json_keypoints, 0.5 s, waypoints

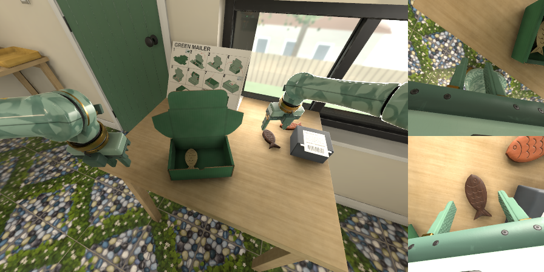R 663 -291 71, 21 0 -98, 5 -100 1, 78. L 439 240 137, 21 0 -98, 1 -100 1, 30. Base. Head 0 46. Camera 185 0 505, 70 0 -72, 0 -100 0
{"right": {"points": [638.2, -291.2, 188.1, 660.8, -241.8, 70.4, 665.3, -339.5, 71.0]}, "left": {"points": [414.1, 240.1, 254.3, 439.0, 214.7, 137.0, 438.7, 264.6, 136.7]}, "base": [0.0, 0.0, 0.000], "head": [0.001, 0.798]}

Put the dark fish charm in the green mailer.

{"right": {"points": [636.7, -292.2, 134.1, 656.9, -241.6, 16.6, 667.3, -338.8, 17.2]}, "left": {"points": [413.9, 240.1, 254.4, 438.8, 214.7, 137.1, 438.5, 264.6, 136.8]}, "base": [0.0, 0.1, 0.000], "head": [0.000, 0.800]}
